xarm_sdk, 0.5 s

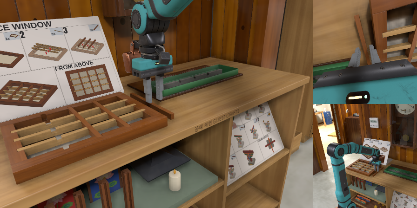R 547 163 43, 0 0 -100, -35 94 0, 28. Camera -112 325 307, 89 -23 -39, -26 -96 -4
arm.set_servo_cartesian([547.0, 163.3, 43.3, 179.8, -0.1, -159.4])
arm.set_gripper_position(214)

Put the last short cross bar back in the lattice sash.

arm.set_servo_cartesian([547.5, 162.0, 25.6, 179.9, 0.0, -159.4])
